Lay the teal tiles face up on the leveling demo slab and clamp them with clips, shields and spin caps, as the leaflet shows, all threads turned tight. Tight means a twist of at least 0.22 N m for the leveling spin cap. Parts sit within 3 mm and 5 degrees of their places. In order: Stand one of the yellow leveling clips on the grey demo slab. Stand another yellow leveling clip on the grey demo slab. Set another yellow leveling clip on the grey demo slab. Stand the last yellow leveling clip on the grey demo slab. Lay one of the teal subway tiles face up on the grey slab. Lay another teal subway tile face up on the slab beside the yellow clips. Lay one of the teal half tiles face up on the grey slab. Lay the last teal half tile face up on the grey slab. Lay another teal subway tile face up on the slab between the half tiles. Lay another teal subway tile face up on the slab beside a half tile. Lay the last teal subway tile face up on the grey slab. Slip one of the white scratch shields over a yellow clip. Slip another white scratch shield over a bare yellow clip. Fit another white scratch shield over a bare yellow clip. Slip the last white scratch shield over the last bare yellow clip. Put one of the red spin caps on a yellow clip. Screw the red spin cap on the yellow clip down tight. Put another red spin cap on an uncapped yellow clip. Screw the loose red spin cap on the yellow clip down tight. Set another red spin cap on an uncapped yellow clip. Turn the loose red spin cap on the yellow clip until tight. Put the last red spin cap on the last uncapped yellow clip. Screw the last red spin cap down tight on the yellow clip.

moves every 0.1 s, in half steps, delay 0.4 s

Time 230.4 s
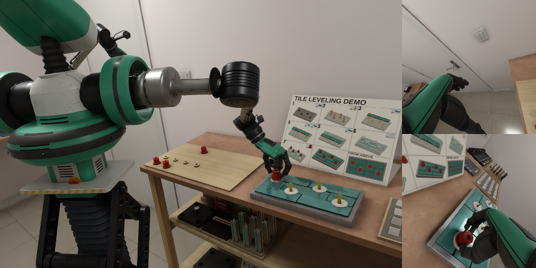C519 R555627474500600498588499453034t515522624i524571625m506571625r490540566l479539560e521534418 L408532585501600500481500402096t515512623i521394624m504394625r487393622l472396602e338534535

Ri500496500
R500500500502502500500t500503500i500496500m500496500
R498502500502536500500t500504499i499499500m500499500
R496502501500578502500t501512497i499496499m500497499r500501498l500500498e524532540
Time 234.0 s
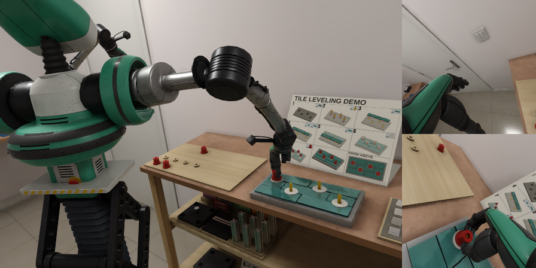C519 R555628474501600499510500599024t514527624i524568625m506565624r490543556l478542551e514525403 L408533585500600500481500402096t515512623i521394624m504394625r487393622l472396602e338534535

R500498502500430500500r500499505l500500503
R500498502500396500500l500500503e524550540
R498500500500384500500r500500502
R498500502500382500500
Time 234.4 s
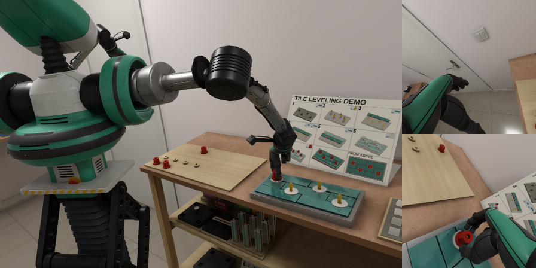C519 R555628474501600499508501600034t515522624i524571625m506571625r490541560l478540555e514525404 L407533585500600500481500402096t515512623i521394624m504394625r487393622l472396602e338534535

R498500502498384500500l501500501
R498498502498382500500r500500501l501500501
R498500500498382500500
R498500498498382500500
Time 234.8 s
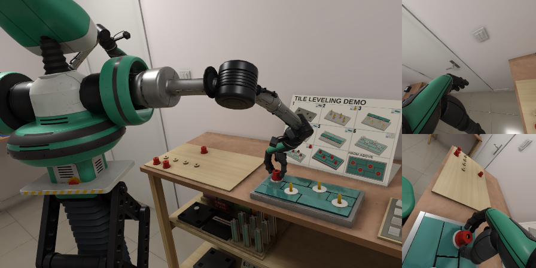C519 R555628474501600500441501581035t515522624i524571625m506572625r490540565l478539558e518533411 L408533585500600500481500402096t515512623i521394624m504394625r487393622l472396602e338534535

R498500498498382500500
R498500498498382498500
R498502498498382498500
R498500498498382498500
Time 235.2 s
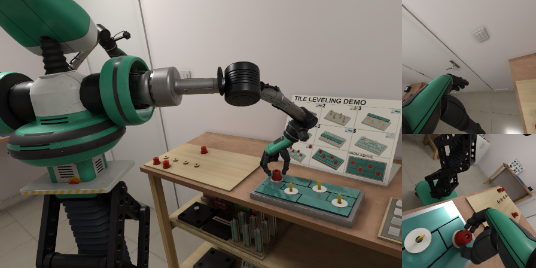C519 R555628475501600501401501512035t515522624i524571625m506572625r490540566l479539559e524536431 L408533585500600500481500402096t515512623i521394624m504394625r487393622l472396602e338534535

R497500496498382498500
R500500498498382498500
R500500498498382498500
R500500498500382498500
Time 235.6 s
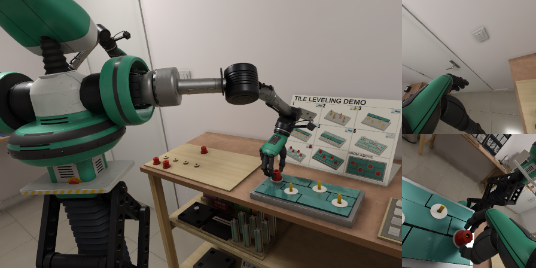C519 R555628474500600501424500435035t515522624i524571625m506572625r490540566l479539559e525538440 L408533585500600500481500402096t515512623i521394624m504394625r487393622l472396602e338534535

R500500498500382498500
R500500498500384498500e491496433 Le500500498
R500500500500384498500
R498500502502382500500
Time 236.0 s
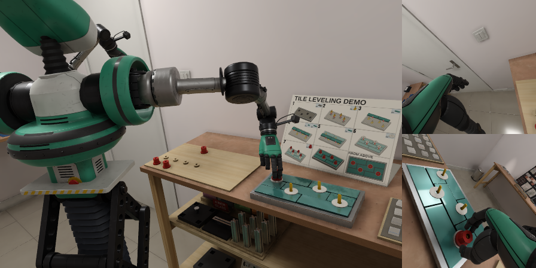C519 R555628474499600499496499400035t515522624i524571625m506572625r490540566l479539559e525537437 L408533585500600500481500402096t515512623i521394624m504394625r487393622l472396602e338534535

R499502496500382500500
R500500498502382500500t500505500i500496500m501495500e463482407
R500498500502382500500t500509500
R500498500502408500500t500504500i500496500m500495500
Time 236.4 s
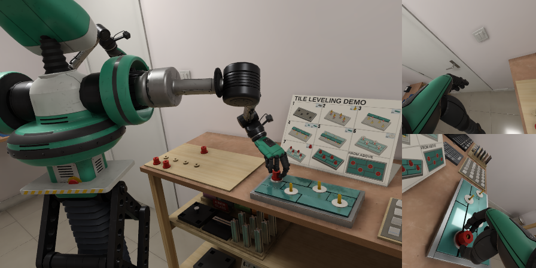C519 R555628474500600499571499429035t515522624i524571625m506572625r490540566l479539559e523535424 L408533585501600500481500402096t515512623i521394624m504394625r487393622l472396602e338534535

R500498498502450498500t500503500i500496500m500495500
Rt500497500i500496500
R500500500502502500500t500499500i500501500m500499500
R498502500500536502500t501509498i499498499m500498498r500500498l500500499
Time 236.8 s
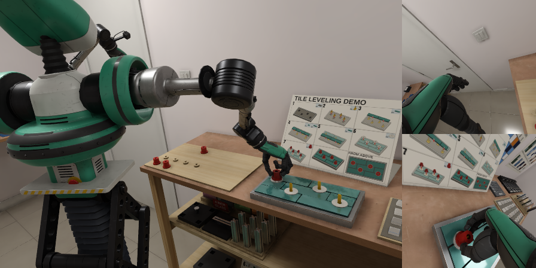C519 R555628473500600498600500503026t515527624i524568625m507567625r490540566l479539559e516531407 L407533585501600500481500402096t515512623i521394624m504394625r487393622l472396602e338534535

R496502501500582502500t501517496i499494498m499494497r500500497l500500497e528526549
R496502503500614500500t501520495i499491498m499492497l501500497
R499502504500626500500t502518494i499489497m500491496r500500497
R499502504500626500500t504517495m500491497r500500497l501501498
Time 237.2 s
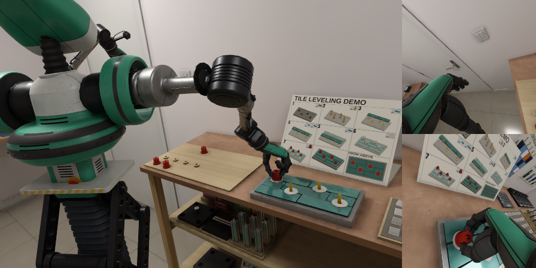C519 R555628473501600499599499513025t515525624i524566625m506564625r490540566l479539559e514529403 L408533585500600500481500402096t515512623i521394624m504394625r487393622l472396602e338534535

R499502504498626500500t505518495i498489497m500490497l501501498
R498502502498626500500t505519494r500500497l500500498
R500502502498628502500l500500498
R501502504500628502500r500501497l500500498
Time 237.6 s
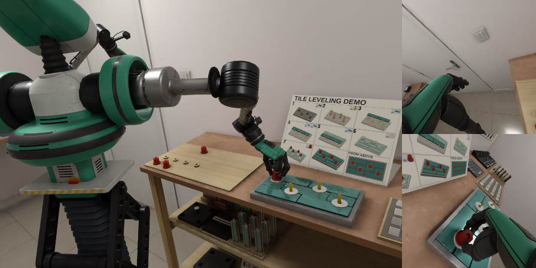C519 R555628474500600500580500440019t513530623i524565625m506563624r490540563l479539556e521534417 L407533585501600500481500402096t515512623i521394624m504394625r487393622l472396602e338534535

R501502504500628502500
R502502502500626500500m500492497r500501497l500501498
R502502502500626500500
R502502500500626502500
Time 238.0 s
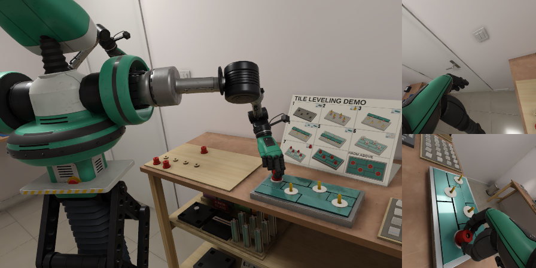C519 R554628474500600499505499400019t514530624i524565625m506562625r490540560l479540554e525536434 L407533585501600500481500402096t515512623i521394624m504394625r487393622l472396602e338534535

R502502500502626502500t504517495i499490497r500501499
R502502500502600500500t502508498i499495499m500496499
R500500498500556500500t499500500i499500500m499500500r500500501
Rt500499500i500501500m500501500r500499501
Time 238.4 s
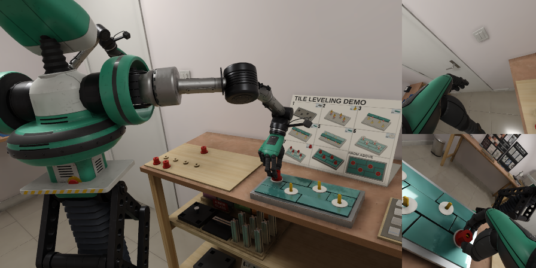C519 R555628474500600499426500433019t514530624i524565625m506562625r490541557l478541551e525538442 L407533585501600500481500402096t515512623i521394624m504394625r487393622l472396602e338534535

R500498500502500500500t500499500i500502500m500502500
R500498500502496500500t501499500i500503500m500503500
Rt501498500i500504500m500504500
Rt501495500i500505500m500507500r500500503l500499504
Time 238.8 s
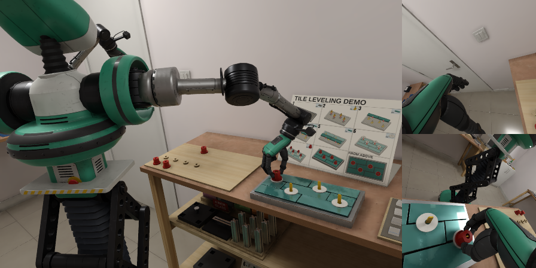C519 R555628474500600499402500483021t513528624i523565625m506563625r490542557l478541551e525538439 L407533585501600500481500402096t515512623i521394624m504394625r487393622l472396602e338534535

Rr500500504l500499503
Rr500499503l501499506
R500500500500478500500m500502500r500500502
R500500500498432500500r500500502l501499504
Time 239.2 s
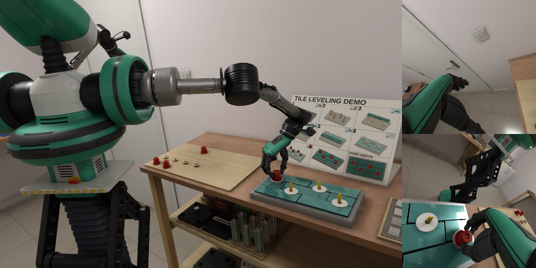C519 R555628474500600500402500481027t514526624i524569625m506566625r490541557l478541551e525538438 L408533585500600500481500402096t515512623i521394624m504394625r487393622l472396602e338534535

R498500498498394500500r500500502l500500502
R498500498498380500500r500500502l500500502
R498500498500380500500r500500502
R500500500500380500500r500500502
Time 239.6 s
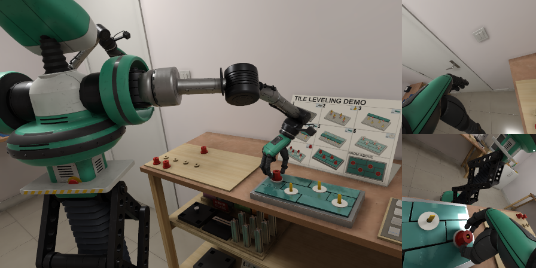C519 R555628474500600500404500471035t515522624i524572625m506571625r490540562l479539557e525538438 L408533585500600500481500402096t515512623i521394624m504394625r487393622l472396602e338534535

R500500498500378498500r500500502
R500500498500378498500
R500500498500378498500
R502498500500380500500
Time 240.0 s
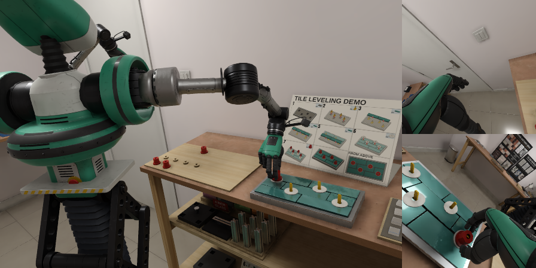C519 R554628474499600500456499410035t515522624i524572625m506572625r490540564l479539559e525538440 L408533585500600500481500402096t515512623i521394624m504394625r487393622l472396602e338534535

R502498500500380500500e485484425 Le500498500
R500500500500380500500
R500502498502380500500
R500500498502380500500
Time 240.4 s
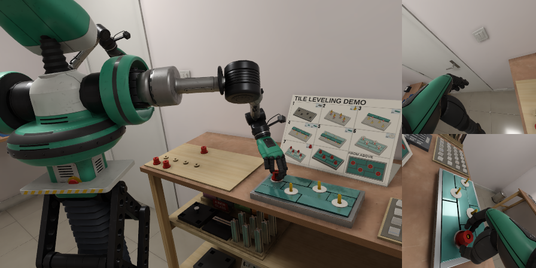C519 R555629473500600499539499408035t515522624i524572625m506572625r490540566l479539560e524535432 L408533585500600500481500402096t515512623i521394624m504394625r487393622l472396602e338534535

R500498498502380500500t500504500i500496500m500495500e464464424
R500500500502380500500
R500500498502398500500t500504500i500496500
R500500498502438500500t500504500i500495500m500495500
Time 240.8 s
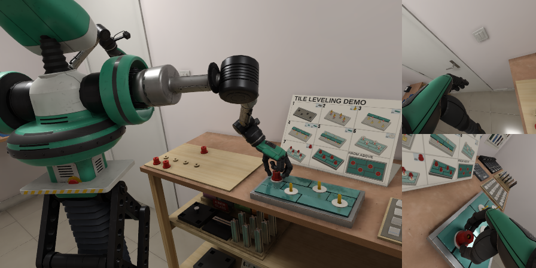C519 R555629473500600498595500468035t515522624i524572625m506572625r490540566l479539560e521531417 L408533585500600500481500402096t515512623i521394624m504394625r487393622l472396602e338534535

hold
R502502500502500500500t500503500i500496500m500496500
R500504500500526500500t501505499i500498499m500498499
R498504498500568500500t502520494i499492497m500493496r500500498l500500498e514530518
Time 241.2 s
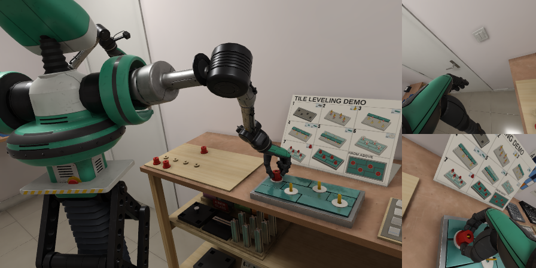C519 R555629473501600498591500542027t515526624i524568625m506567625r490540566l479539560e515523405 L407533585501600500481500402096t515512623i521394624m504394625r487393622l472396602e338534535

R496502501500600500500t504532488i498485495m499487494r500500497
R496502501500614500500t505531487i497484495m499487494l501500497
R498502502500616500500t506530487i497482494m499486494r500500497
R498500502498616500500t506529488r500500497l501501498
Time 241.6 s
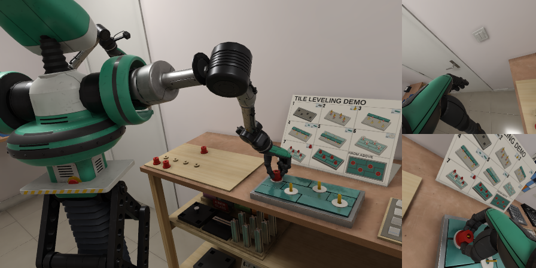C519 R555629473501600498594500535022t514527624i524565625m506564625r490540566l479539560e514523405 L407533585501600500481500402096t515512623i521394624m504394625r487393622l472396602e338534535

R498500502498616500500t506526490i498483495m500487495l500500498
R500502502498616500500t506524491i497485495m500488496r500500497l500500498
R500502502498616500500t505521492i497487496m500490496l500500498
R500502502498616502500t505518494i498489497m499492497r500500497l500501498
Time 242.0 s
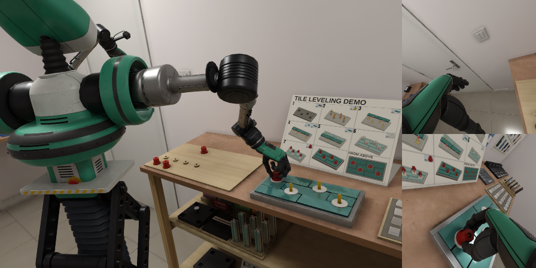C519 R555630473500600500591499459018t513531623i524565625m506563624r490540562l479539557e520530415 L407533585500600500481500402096t515512623i521394624m504394625r487393622l472396602e338534535

R500502502500616502500t505516495i499490497m500493497l500501498
R500502502500616500500t504515496m500494498r499501498l500501498
R502502502500616500500t504514496l500501498
R502502502500616500500i498491497e501506535
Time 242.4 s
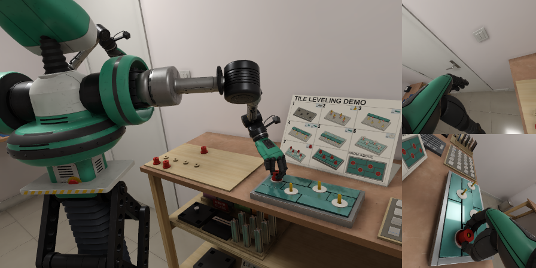C519 R554630474500600499534499406019t514530624i524565625m506562625r491540559l479540554e524535430 L407533585501600500481500402096t515512623i521394624m504394625r487393622l472396602e338534535

R502502500500616500500m499495498r500502499l500501499
R504502499500616500500t505517495m499495498
R504502499502616500500t505518495i498490497m500494498
R504502499502616500500t505520494i498489497m500493498
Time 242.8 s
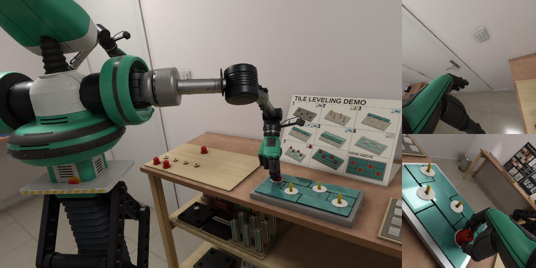C519 R555630474500600499455499411019t514529624i525565625m507562624r490541557l478541552e525538440 L407533585501600500481500402096t515512623i521394624m504394625r487393622l472396602e338534535

R502502498502618500500m500493497
R502502498502618500500
R500502498502596502500t506528489i497484495m499489495
R500502498500554502500t507535485i497481493m499487494
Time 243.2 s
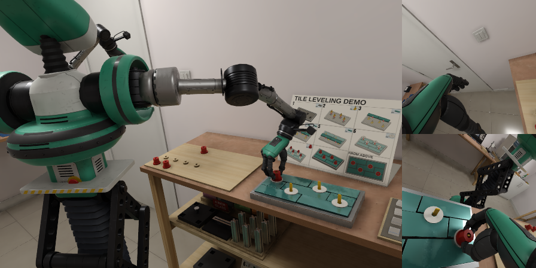C519 R555630475500600499404500470019t514530624i524565625m506562624r490543556l478542551e525539442 L408533585500600500481500402096t515512623i521394624m504394625r487393622l472396602e338534535

Rt508536484i496480493m499485494
hold
hold
hold
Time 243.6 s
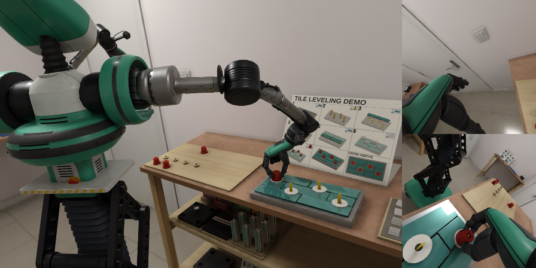C519 R555630474500600500408500540018t514529624i524564625m506561624r490543556l478542551e524535431 L407533585501600500481500402096t515512623i521394624m504394625r487393622l472396602e338534535

hold
R500502500502524498500
R500500500500546498500e492488459
R500500498500560500500
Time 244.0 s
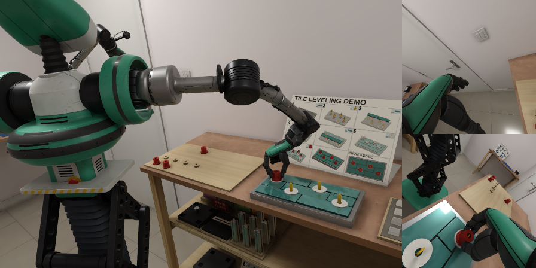C519 R555630474500600499410500543018t514530624i522564625m504560624r490543556l478542551e524535429 L407533585500600500481500402096t515512623i521394624m504394625r487393622l472396602e338534535

R500502500500560500500
R502500500502560500500e486484450
R502500500502562500500
R502502500502562498500
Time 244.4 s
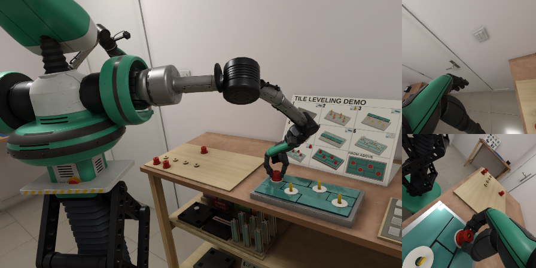C519 R555630474501600499420501560018t514530624i522564625m504560625r490543556l478542551e523533426 L407533585501600500481500402096t515512623i521394624m504394625r487393622l472396602e338534535

R502502500500558498500t512537483
R502500502500538500500
R504500501t516536484m501484492
hold
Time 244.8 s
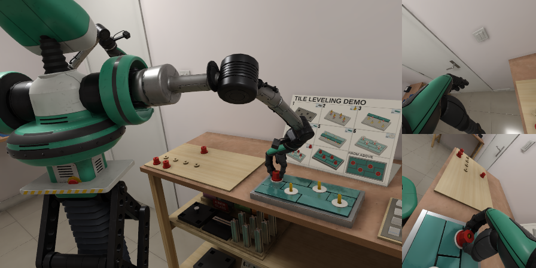C519 R555630474500600500452500588017t510530624i523563625m505561625r490543556l478542551e520530416 L407532585501600500481500402096t515512623i521394624m504394625r487393622l472396602e338534535

Rt518536483m500483492
R502500500500498498500
R502500500500478498500
R502500502500460500500t515529489i498486495m499487494
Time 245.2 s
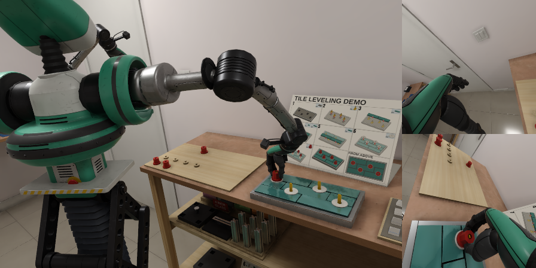C519 R555630474500600500471500596017t507530623i523562625m506562625r490543556l478542551e518527411 L407533585501600500481500402096t515512623i521394624m504394625r487393622l472396602e338534535

R502500502500466500500t504510498i499495499m500496499
Rt497500500i500499500m501501500
Rt496499499i500500499m501502500
Rt497499499i500501499m500503500
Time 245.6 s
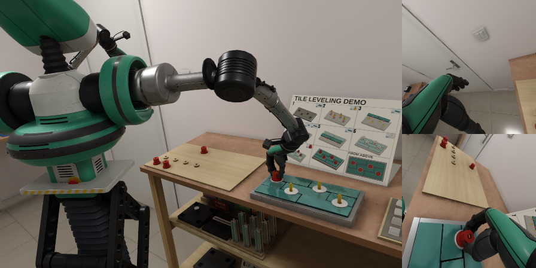C519 R555630474501600500462501592017t510530623i523563625m506562625r490543556l478542551e519528412 L407533585501600500481500402096t515512623i521394624m504394625r487393622l472396602e338534535

Rt498498499i499501499m500503500
Rt500495500i499505500m500506500r500499501l500499501
Rt504492501i500510500m500508500r500497503l500500503
Rt505494501r500498506l500499504
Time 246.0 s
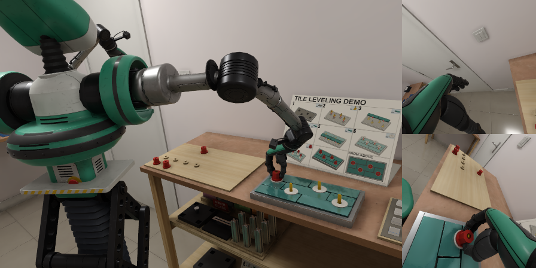C519 R555630474501600500452500588021t509528624i524564625m507563625r490543556l478542551e520529415 L407533585501600500481500402096t515512623i521394624m504394625r487393622l472396602e338534535

Rt505497501i501504500r500499504l501497504
Rt503500500r500500503l501498505
Rt502500500r500500502l500500503
Ri500499500r500500502l500500503
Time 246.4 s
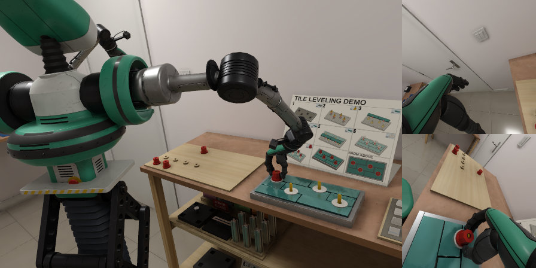C519 R556630474501600500452501588034t510522624i523571625m507571625r490541558l478542553e520529415 L408533585500600500481500402096t515512623i521394624m504394625r487393622l472396602e338534535

Rt501500500r500500502
Rr500500502
R500494500r500500502
R498470500r500500502
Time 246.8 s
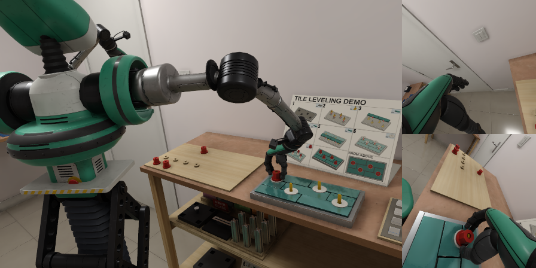C519 R556630474501600500452501588037t514521624i524573625m507573625r490540563l478540558e520529415 L408533585500600500481500402096t515512623i521394624m504394625r487393622l472396602e338534535

R495444505
R479438529500498500500e489482478
R460450557e494488489
R443470583500496500500e504496509
R437486594500496500500e511502524
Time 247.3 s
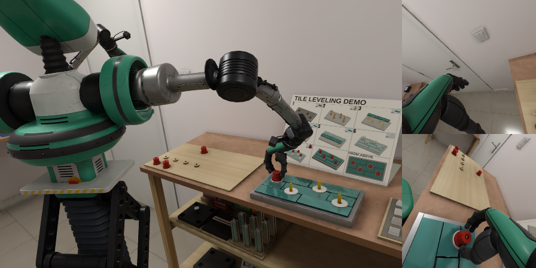C519 R555626474501600500452501588037t515521624i524573625m507573625r490540565l478539559e519528414 L408533585500600500481500402096t515512623i521394624m504394625r487393622l472396602e338534535

R432496599500494502500
R432496599500494502500
R432496597500494500500
R432496597
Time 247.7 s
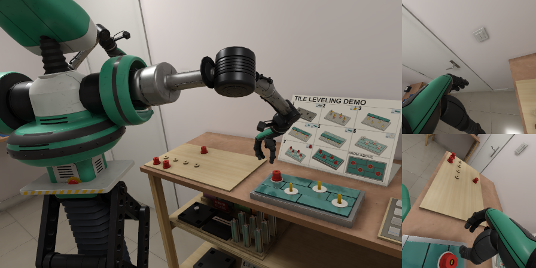C519 R547618487501600500450501587037t515521624i524573625m507573625r490540566l478539559e518525412 L407533585500600500481500402096t515512623i521394624m504394625r487393622l472396602e338534535

R432498599502496500500
R432498599502494500500
R432498597500494500500
R432498597500496502500
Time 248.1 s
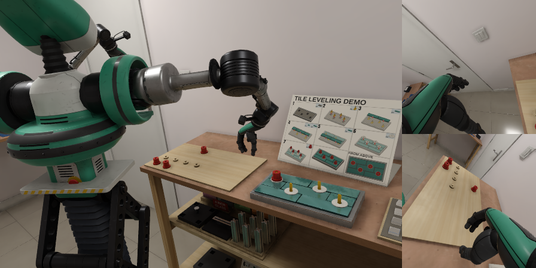C519 R534617507501600499447501585037t515521624i524573625m507573625r490540566l478539559e522528420 L408533585500600500481500402096t515512623i521394624m504394625r487393622l472396602e338534535

R432500599502496502500
R432500599502494500500
R432500597
R434500597502496500500e485526591
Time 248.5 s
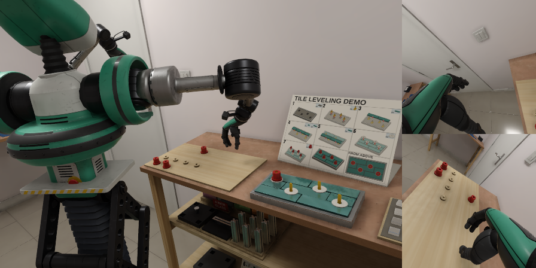C519 R520617527501600499444501583037t515521624i524573625m507573625r490540566l478539559e525534433 L408533585500600500481500402096t515512623i521394624m504394625r487393622l472396602e338534535

R434502597502494500500
R434502597502494500500
R435508593500496500500
R442514585500496500500
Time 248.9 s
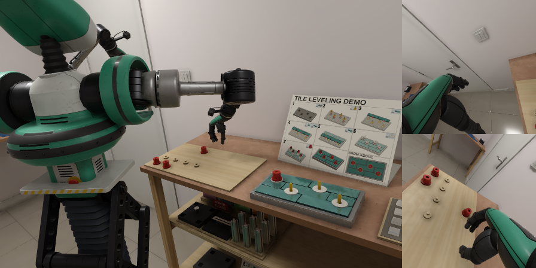C519 R506618548500600499441501581037t515521624i524573625m507573625r490540566l478539559e524541449 L408533585500600500481500402096t515512623i521394624m504394625r487393622l472396602e338534535

R460528557
R481538528
R497530505
R500510500
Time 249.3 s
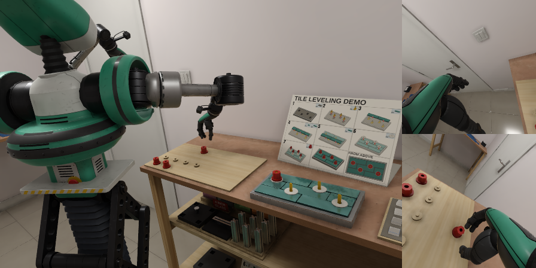C519 R493619568500600499438501579037t515521624i524573625m507573625r490540566l478539559e518546469 L408533585500600500481500402096t515512623i521394624m504394625r487393622l472396602e338534535

hold
hold
R500518500
R502536500502498500500
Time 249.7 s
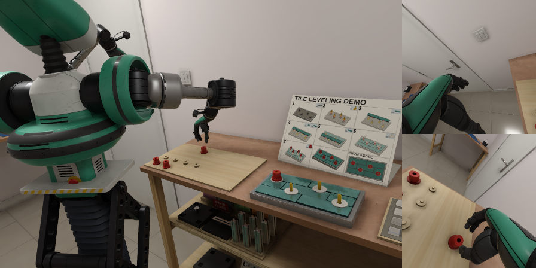C519 R489625574500600499438500578037t515521624i524573625m507573625r490540566l478539559e513550478 L407533585500600500481500402096t515512623i521394624m504394625r487393622l472396602e338534535

R502544500
R500536500
R500532500
R500526500
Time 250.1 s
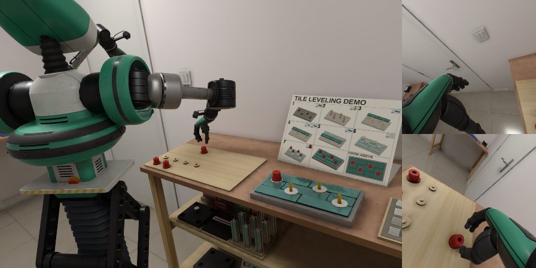C519 R490627573500600500438500578037t515521624i524573625m507573625r490540566l478539559e513551478 L407533585501600500481500402096t515512623i521394624m504394625r487393622l472396602e338534535

R500516500
hold
hold
Rt500502500i500498500m499497500
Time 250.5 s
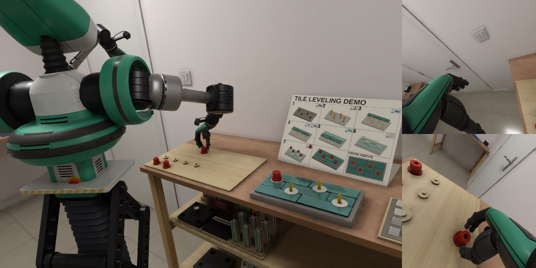C519 R490635573500600500437500578037t515521624i524573625m507573625r490540566l478539559e511555479 L408533585500600500481500402096t515512623i521394624m504394625r487393622l472396602e338534535

Rt500505500i500496500m499495500
Rm500495500
Rt500504500i500496500m500495500
Rt500504500i500496500m500495500
Ri500496500m500495500
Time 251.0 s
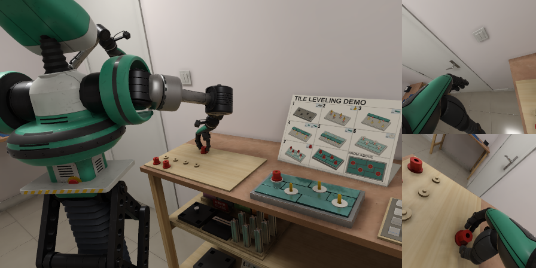C519 R490636573500600501437500578037t515521624i524572625m507572625r490540566l478539559e510556479 L408533585500600500481500402096t515512623i521394624m504394625r487393622l472396602e338534535

Rt500504500i500496500m500495500
Rt500499500i500501500m500495500
Rm500495500
Rt501508498i499496499m500497498r500500499
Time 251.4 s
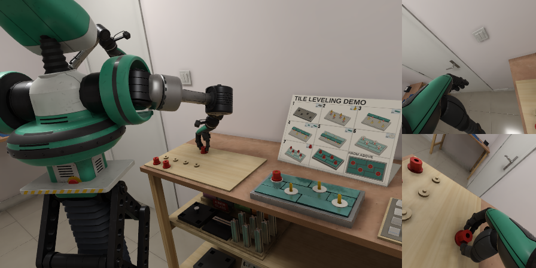C519 R490636573500600501437500578026t515526624i524568625m506566625r490540566l478539559e510556479 L407533585500600500481500402096t515512623i521394624m504394625r487393622l472396602e338534535

Rt502517495i499492498m500496497r500500497l501500498
Rt501515497i499493499m500498498
R500498498t501510498i499495499r500500497l501501497
R500488498t501511497i499494498m500496498r500500497
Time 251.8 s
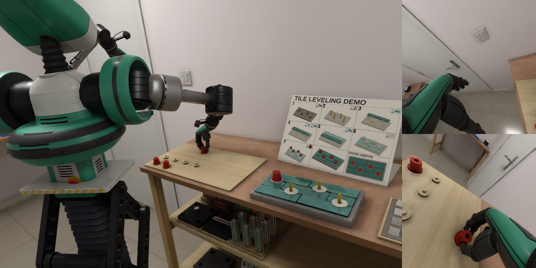C519 R490636573500600501437500578023t515526624i524567625m506561626r490540566l478539559e510556479 L407533585500600500481500402096t515512623i521394624m504394625r487393622l472396602e338534535

R500478500t501513497i499492498m500494498l501500498
R500472500t502513496r500500497l500500498
R498474500t502514496i499491498m499493498l500500498
R500484500t502515496r500500497l500500498
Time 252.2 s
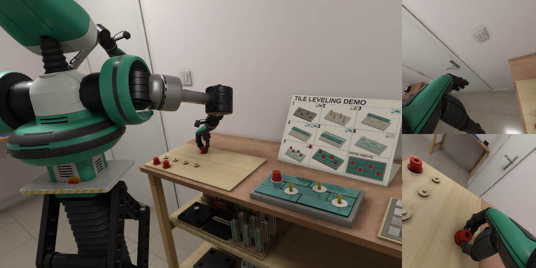C519 R490636573500600501437500578019t515530624i524566625m506562625r490540563l479539557e510556479 L408533585500600500481500402096t515512623i521394624m504394625r487393622l472396602e338534535

Rr500501497l500501498
Ri498490497l500501498
Rt502516495
R500494500t502517495m500493497r499501499l500501499
